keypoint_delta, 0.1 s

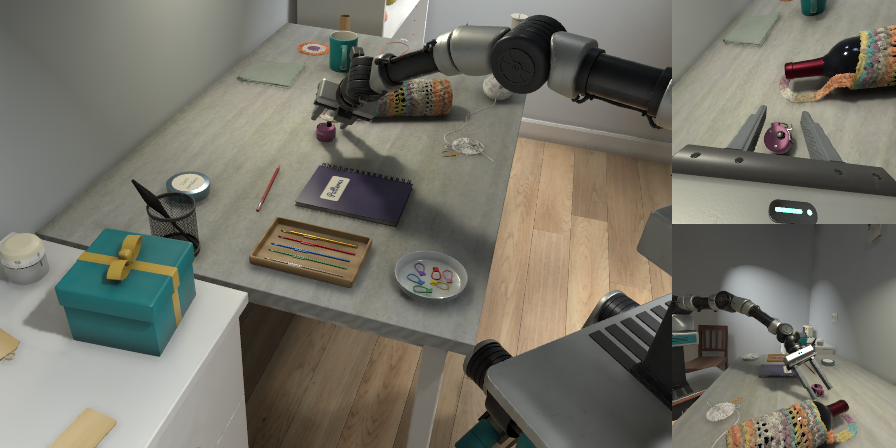R 10 694 1365, -24 67 70, 95 31 3, 60. Camera 728, 2 59 81, 100 -4 0

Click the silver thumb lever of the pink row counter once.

R513458494496500499505503499
